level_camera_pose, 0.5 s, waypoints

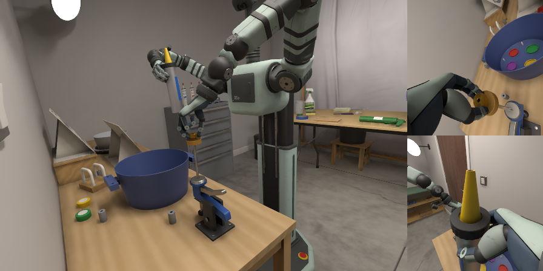R -137 -49 906, 70 64 -32, -42 1 -91, 46, tips 12 9 104, 17 67 105, 3 68 105, -11 65 102. L -46 142 598, 1 100 0, 100 -1 3, 20, tips 10 -22 104, 19 -55 106, 5 -54 105, -8 -36 47. Base. Camera 433, -2 24 97, 100 10 0
R466488477570564468458501409046t500500500i500500500m500500500r500500500 L488535399501600500600499503020t500500500i500500500m500500500r500500500 B500500500

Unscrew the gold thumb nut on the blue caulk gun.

R466488477570564468458501409031t502523496i500488498m500492498r500497499 L489535400501600500543500590005t507479494i499511497m500508497
